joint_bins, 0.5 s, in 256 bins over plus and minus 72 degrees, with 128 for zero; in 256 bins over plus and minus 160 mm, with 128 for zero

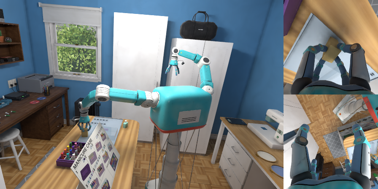R joints 131 53 -87 83 -48 104 151, 394 -141 523, 0 0 -100, 0 100 0, 126, tips 0 -73 123, 72 0 123, 0 72 123, -72 0 123. L joints 31 103 -73 79 -65 52 40, 271 705 76, -1 1 -100, 47 88 0, 46, tips 0 31 123, 20 0 122, 0 -28 123, -21 0 122. Torso joints 564. Base. Camera -978 747 824, 87 -37 -33, -36 -93 8

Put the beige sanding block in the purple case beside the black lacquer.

128 128 128 128 128 128 128 255 128 128 128 128 128 128 128 128 128 128 128 128 129 140 130 132 133 143 117 62 128 128 128 128 128 129 128 128 128 128 128 128 128 128 128 128
